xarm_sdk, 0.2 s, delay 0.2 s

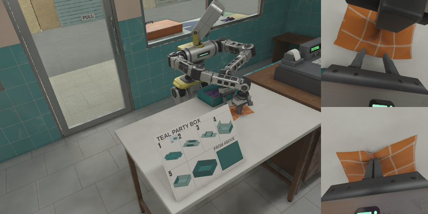R 559 -76 855, -13 1 -99, -4 -100 0, 2. L 472 -72 876, 27 -1 -96, -5 -100 0, 52. Base. Camera 1422 -1055 1732, -76 37 -54, 50 86 -10
right.set_servo_cartesian([559.5, -75.7, 855.4, -179.9, 7.4, -2.0])
right.set_gripper_position(17)
left.set_servo_cartesian([471.8, -72.3, 875.6, 179.9, -15.9, -2.6])
left.set_gripper_position(400)
base.move(0.0, 0.0, 0.0)

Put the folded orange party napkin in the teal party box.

right.set_servo_cartesian([559.6, -76.5, 853.4, -180.1, 7.4, -2.1])
right.set_gripper_position(0)
left.set_servo_cartesian([479.8, -72.1, 864.0, 180.0, -16.0, -2.6])
